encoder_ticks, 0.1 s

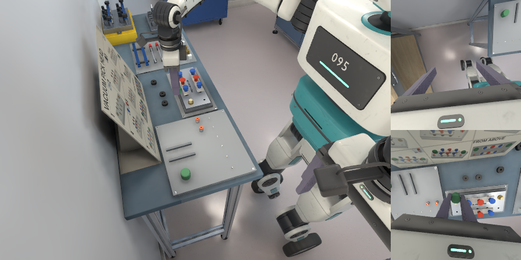R joints 107 58 -106 100 -81 87 -124, 465 -310 101, 1 1 -100, -26 -97 -1, 29. L joints 143 61 -115 119 -58 99 -126, 340 275 249, 0 0 -100, 0 -100 0, 128. Torso joints 360. Base. Camera 568 323 653, -16 -60 -78, -95 30 -4
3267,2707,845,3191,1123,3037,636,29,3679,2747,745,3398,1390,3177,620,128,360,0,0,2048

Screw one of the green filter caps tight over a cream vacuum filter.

3271,2788,848,3189,1105,3065,535,21,3679,2747,745,3398,1389,3176,620,128,360,0,0,2048
